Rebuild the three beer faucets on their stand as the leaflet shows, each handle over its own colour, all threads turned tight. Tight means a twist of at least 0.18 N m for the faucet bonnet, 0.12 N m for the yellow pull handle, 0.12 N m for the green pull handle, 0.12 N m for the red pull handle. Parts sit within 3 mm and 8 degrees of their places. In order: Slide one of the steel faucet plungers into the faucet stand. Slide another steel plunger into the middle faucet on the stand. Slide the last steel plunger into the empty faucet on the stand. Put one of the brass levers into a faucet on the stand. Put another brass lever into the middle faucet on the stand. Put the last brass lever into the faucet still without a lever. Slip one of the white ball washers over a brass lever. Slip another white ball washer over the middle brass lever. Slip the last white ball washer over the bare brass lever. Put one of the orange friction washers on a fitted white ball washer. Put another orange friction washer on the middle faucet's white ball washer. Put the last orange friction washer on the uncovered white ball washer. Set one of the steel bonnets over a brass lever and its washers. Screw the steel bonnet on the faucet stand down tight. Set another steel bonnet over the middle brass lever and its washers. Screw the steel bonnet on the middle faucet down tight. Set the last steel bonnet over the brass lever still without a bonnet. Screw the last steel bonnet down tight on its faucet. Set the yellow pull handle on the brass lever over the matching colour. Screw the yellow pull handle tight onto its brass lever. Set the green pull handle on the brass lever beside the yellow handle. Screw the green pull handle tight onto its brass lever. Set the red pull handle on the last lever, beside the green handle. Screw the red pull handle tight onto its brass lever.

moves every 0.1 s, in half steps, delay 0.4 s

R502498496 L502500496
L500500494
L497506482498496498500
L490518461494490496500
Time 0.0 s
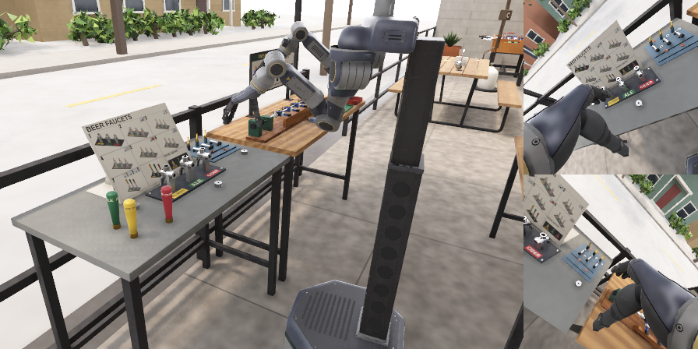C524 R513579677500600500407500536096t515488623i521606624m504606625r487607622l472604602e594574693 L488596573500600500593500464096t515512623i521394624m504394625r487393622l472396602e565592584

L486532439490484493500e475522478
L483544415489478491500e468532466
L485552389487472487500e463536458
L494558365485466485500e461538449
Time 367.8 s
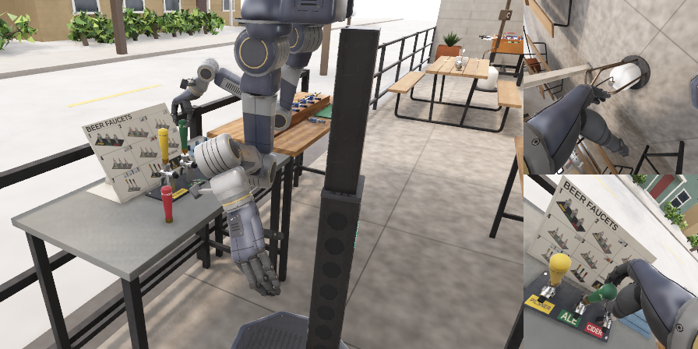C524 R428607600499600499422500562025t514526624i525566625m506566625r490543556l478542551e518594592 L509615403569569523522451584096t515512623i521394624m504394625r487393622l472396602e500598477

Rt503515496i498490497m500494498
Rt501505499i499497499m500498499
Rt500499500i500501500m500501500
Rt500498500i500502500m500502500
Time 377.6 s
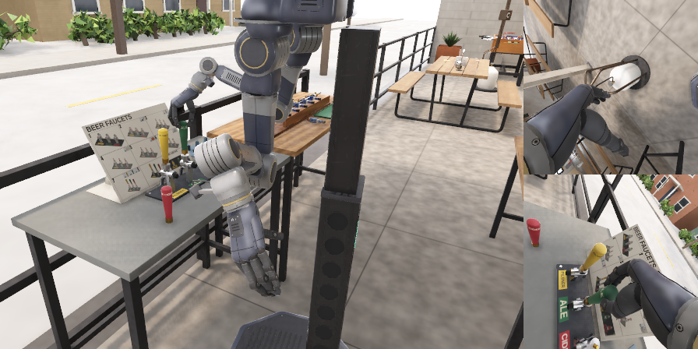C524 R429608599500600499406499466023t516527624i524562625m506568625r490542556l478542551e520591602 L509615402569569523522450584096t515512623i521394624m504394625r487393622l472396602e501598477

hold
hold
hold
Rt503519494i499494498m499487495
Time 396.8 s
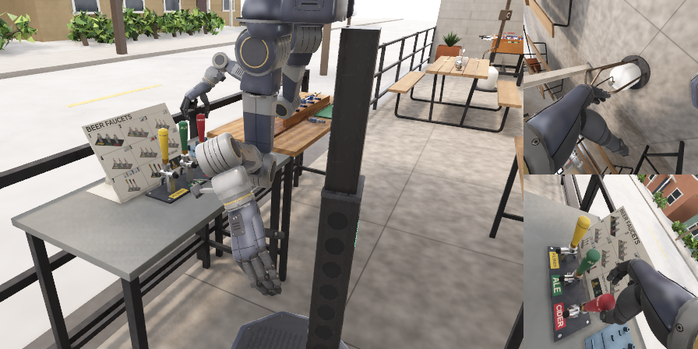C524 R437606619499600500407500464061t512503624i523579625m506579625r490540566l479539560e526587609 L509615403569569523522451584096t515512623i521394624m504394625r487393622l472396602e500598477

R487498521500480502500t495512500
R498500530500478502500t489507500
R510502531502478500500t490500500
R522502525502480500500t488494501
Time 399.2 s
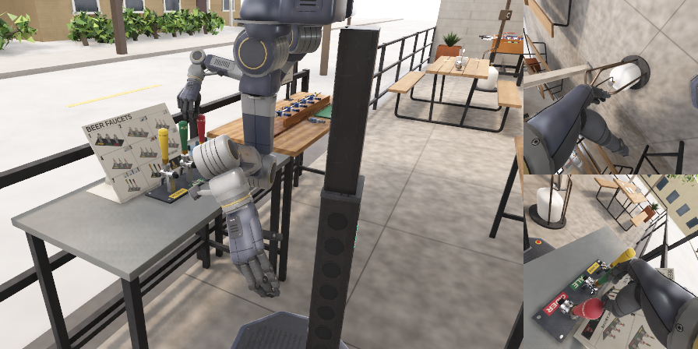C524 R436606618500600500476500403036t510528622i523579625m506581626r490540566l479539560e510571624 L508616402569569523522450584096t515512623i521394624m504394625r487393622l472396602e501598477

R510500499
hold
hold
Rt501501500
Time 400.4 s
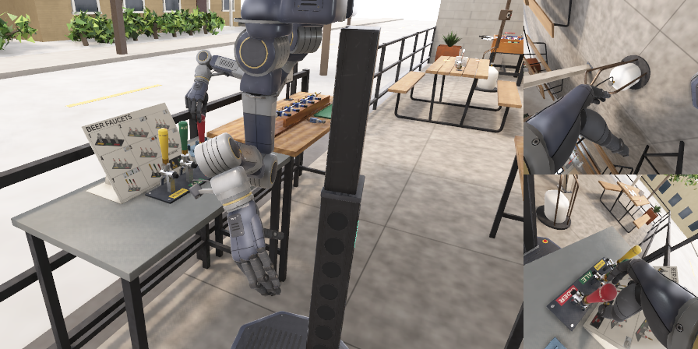C524 R442608624500600500476500403050t515514624i523579625m506580626r490540566l479539560e513572625 L509615403569569523522451584096t515512623i521394624m504394625r487393622l472396602e501598477

Rt500511500i500489500m500488500
Rt500502500i500499500m500499500
Rt501513497i499494499m500494498r500500498l500500498
Rt503527491i498488497m499488495r500500497
Rt504535486i498483495m499483494r500500497l500500497
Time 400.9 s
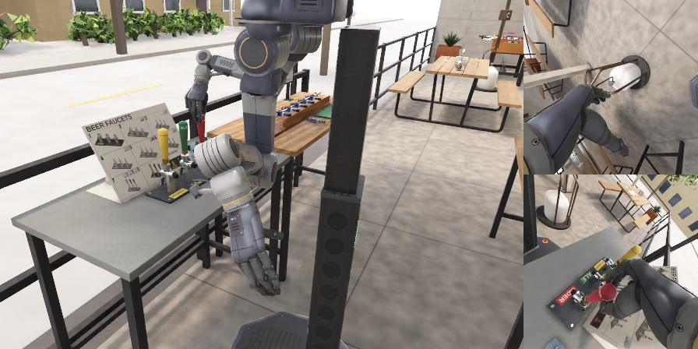C524 R442608625500600500476500403030t515524624i524569625m506569625r490540566l479539560e513572625 L509615403569569523522451584096t515512623i521394624m504394625r487393622l472396602e501598477

Rr500500497
R502498498500520500500t504535486i498481494m500483493r500500497l501501498
R502498498500554500500r500500497l501501498
R502498498500578500500t505534486r500500497l501501498
R502498498502586500500t507532488i498484495m499484494l500500498
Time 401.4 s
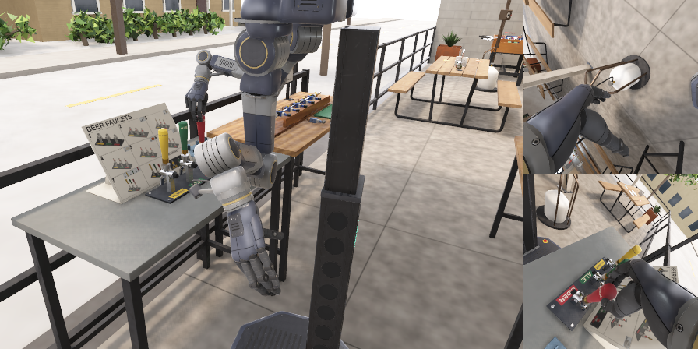C524 R442608625500600500476500403025t515527624i523568625m506567625r490540563l479539557e513572625 L509615403569569523522451584096t515512623i521394624m504394625r487393622l472396602e501598477

R500498500502568500500t509529490i498487496m499485495r500501497l500500498
R500498500500532502500t510526491i498489496m499487495l500500498
Rt511523493i497491498m498488496l500501498e508500500
R500498502500502500500t512521494i497492498r500501499
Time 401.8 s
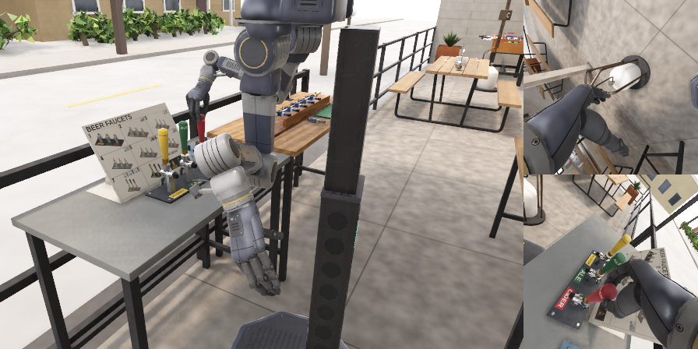C524 R442608624500600500437500422024t510527624i524566625m507567625r490540560l479540554e523582617 L509615403569569523522451584096t515512623i521394624m504394625r487393622l472396602e501598477

Rt513519495m499489496
Rt512518495m500491496r499501499l500501499
R502498498500522500500t511517496i498492498m500492497r499501499
R502500498500558500500t511519495i498491498m499491497
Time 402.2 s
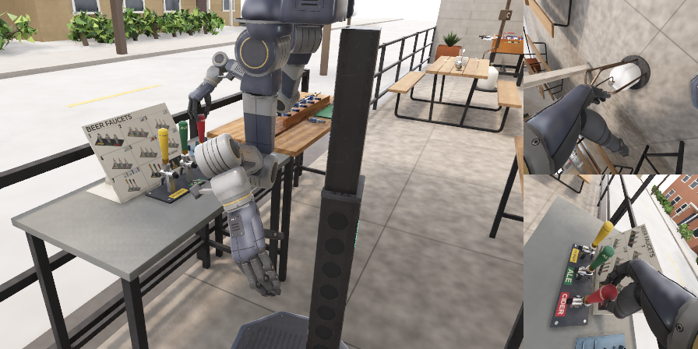C524 R442608624499600500422499438025t509527624i525566625m507568625r490541557l479541552e526583615 L509615403569569523522451584096t515512623i521394624m504394625r487393622l472396602e501598477

R502498498500562500500t512523493i498489497m499490497
R504498496500534500500t512523493i497487496r500501500
Rt514522493m500492497
Rt516520494i497488496m500493497
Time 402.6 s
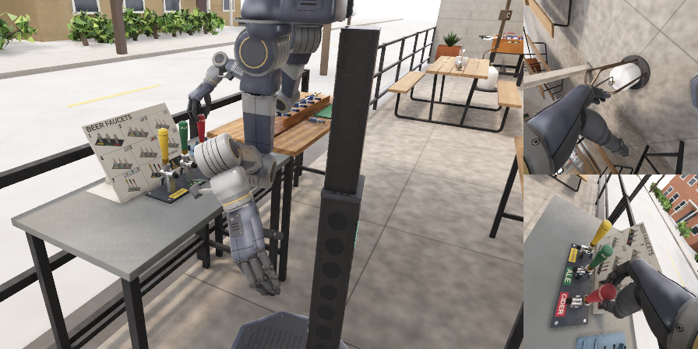C524 R442608625500600500414500448025t511526624i524567625m506566625r490542556l478542551e528587611 L509615403569569523522451584096t515512623i521394624m504394625r487393622l472396602e501598477

Rt516518494
Rt508509498i499494498m500497499
Rt498500500i500499500m500501501
Rt498498500i500501500m500503501
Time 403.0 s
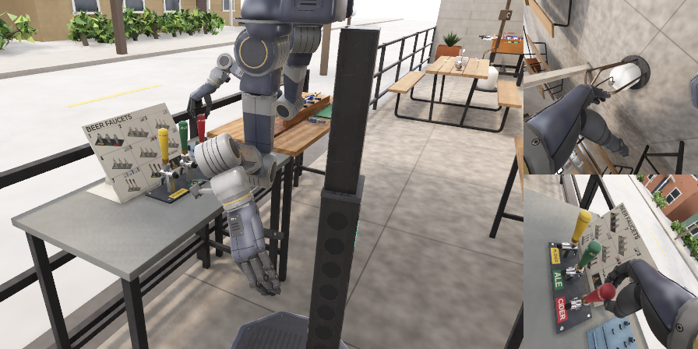C524 R442608625499600500405499469023t509528624i524567626m506565625r490543556l478542551e529589608 L509615403569569523522451584096t515512623i521394624m504394625r487393622l472396602e501598477

Rt499497500i500502500m500504500
Rt500496500i500503500m500505500
Rt502495500i500504500m500506500r500499502l500499501
Rt504496500i499503500r500498505l501497503
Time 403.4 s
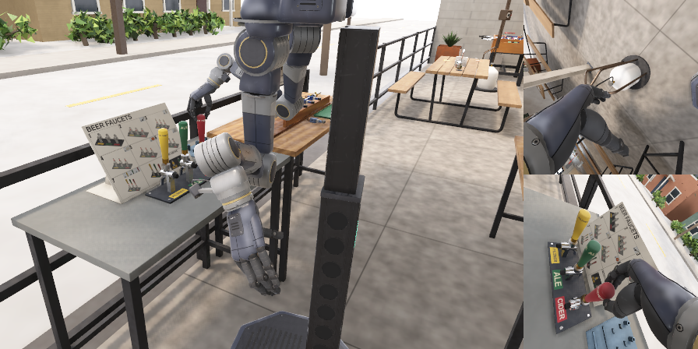C524 R442608625499600500405499469025t509527624i525569626m506565625r490543556l478542551e529589608 L509615403569569523522451584096t515512623i521394624m504394625r487393622l472396602e501598477

Rt505498501i499501500r500499504l500499504
Rr500497504l500499503
Rr500498504l501499505
R502498498t501500500m501500500
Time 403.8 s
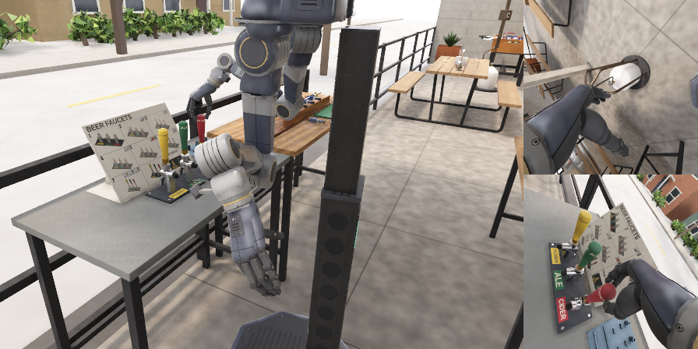C524 R442607625499600500405499469035t510522624i525573626m506572625r490542557l478541551e529589608 L509615403569569523522451584096t515512623i521394624m504394625r487393622l472396602e501598477

Rr500500502l501500504
Rr500500502l500500502
hold
R502496500r500501501
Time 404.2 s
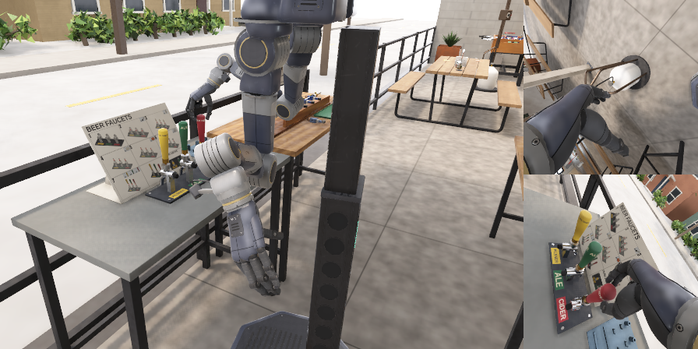C524 R442608625500600500405499469037t514521625i524573626m506573625r490539563l479539557e529589608 L509615403569569523522451584096t515512623i521394624m504394625r487393622l472396602e501598477

R502482498r500501501
R502464498
R502450498500504500500
R504442500500512500500
R510440499500522500500
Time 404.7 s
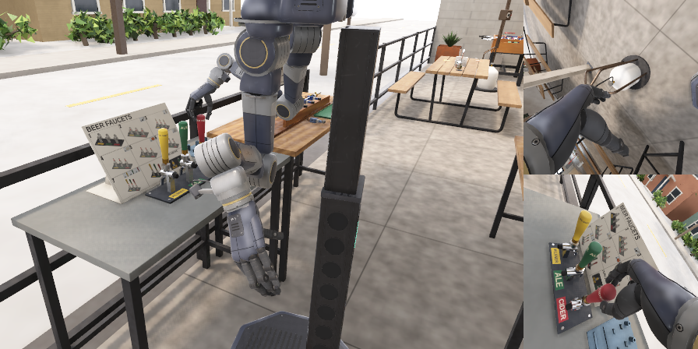C524 R442607625500600500405500469037t514521624i524573626m507573625r490540566l479539560e529588609 L509615403569569523522451584096t515512623i521394624m504394625r487393622l472396602e501598477

R520442497500530500500
R540454495500534500500
R559472494500534500500e527514482
R567484492498534498500e532520470 Le500500500
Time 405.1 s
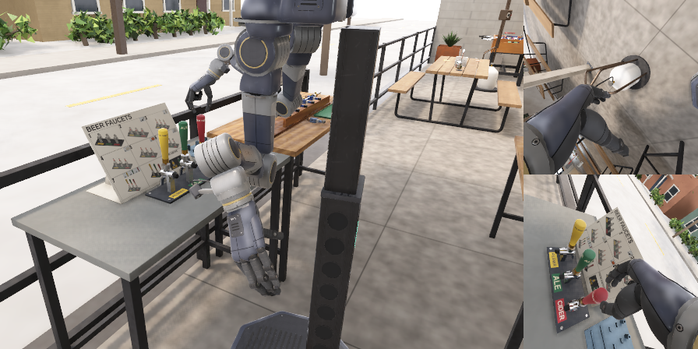C524 R442596625499600500403499475037t514521624i524573626m507573625r490540566l479539560e527586612 L509615403569569523522451584096t515512623i521394624m504394625r487393622l472396602e501598477

R569490492498534498500e527524458
R569494492500534500500e525524451
R569496492500534498500
R569496492500534498500
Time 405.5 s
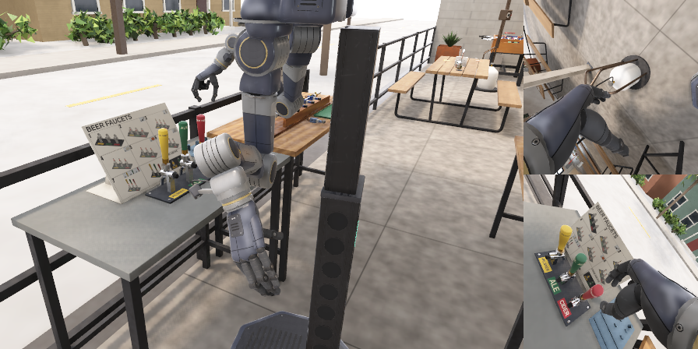C524 R452587624499600500400499501037t514521624i524573626m507573625r490540566l479539560e532589608 L509615403569569523522451584096t515512623i521394624m504394625r487393622l472396602e501598477

R565496492500532498500
R555496493500526498500
R544498497500520498500
R532498498500514500500
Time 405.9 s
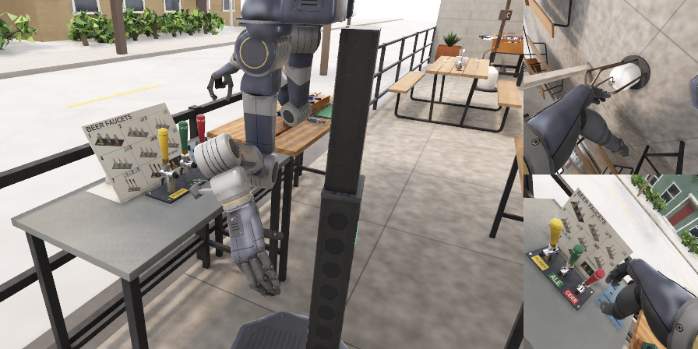C524 R467586622499600500404499527037t514521624i524573626m507573625r490540566l479539560e537594596 L509615403569569523522451584096t515512623i521394624m504394625r487393622l472396602e502599476

R524498498500510500500
R514500497500506498500
hold
hold
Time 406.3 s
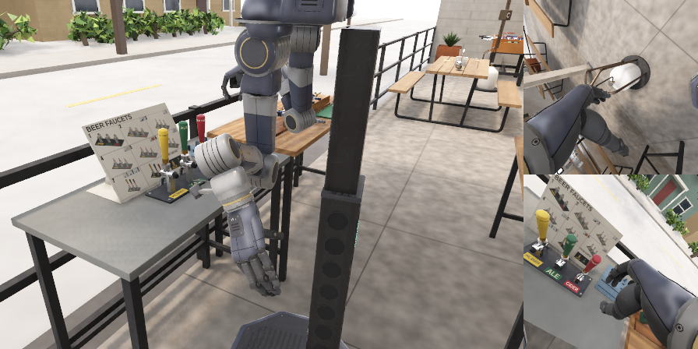C524 R478585621499600500411500545037t514521624i524573626m507573625r490540566l479539560e538597587 L509615403569569523522451584096t515512623i521394624m504394625r487393622l472396602e502599476

hold
hold
hold
hold
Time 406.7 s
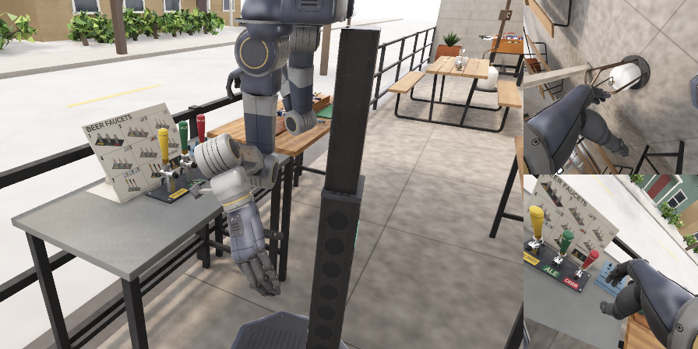C524 R480585621500600500413500548037t514521624i524573626m507573625r490540566l479539560e538597586 L509615403569569523522451584096t515512623i521394624m504394625r487393622l472396602e502599476

hold
hold
hold
hold
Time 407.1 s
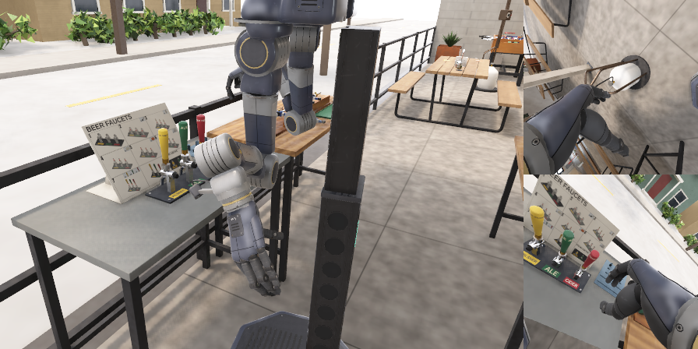C524 R480585621500600500412500548037t514521624i524573626m507573625r490540566l479539560e538597586 L509615403569569523522451584096t515512623i521394624m504394625r487393622l472396602e502599476

hold
hold
hold
hold
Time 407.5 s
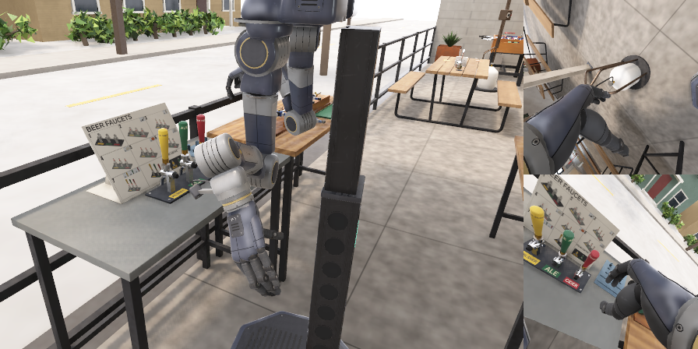C524 R480585621500600500412500548037t514521624i524573626m507573625r490540566l479539560e538597586 L509615403569569523522451584096t515512623i521394624m504394625r487393622l472396602e502599476

done
